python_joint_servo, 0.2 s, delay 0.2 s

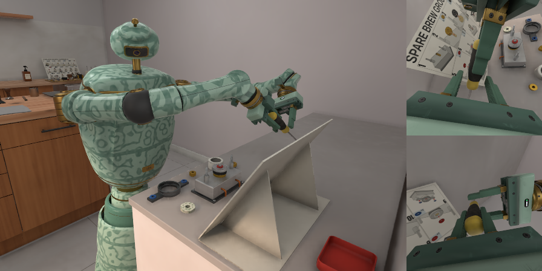R joints 110 -5 -82 65 -109 57 50, 602 221 226, 35 70 -62, -28 71 65, 29. L joints 97 57 -65 86 138 -85 -51, 614 249 206, 30 -67 -68, -89 5 -44, 50. Torso joints 225. Base. Camera 960 -549 447, -63 70 -32, 74 67 2
right.servo_j([1.926, -0.093, -1.429, 1.126, -1.905, 0.986, 0.868])
right.gripper.move(0.029)
left.servo_j([1.696, 0.990, -1.136, 1.497, 2.415, -1.483, -0.885])
left.gripper.move(0.050)
torso.move(0.225)
base.move(0.000, 0.000, 0.000)

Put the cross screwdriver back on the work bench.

right.servo_j([1.925, -0.092, -1.428, 1.128, -1.905, 0.985, 0.869])
right.gripper.move(0.019)
left.servo_j([1.685, 0.984, -1.136, 1.502, 2.398, -1.464, -0.887])
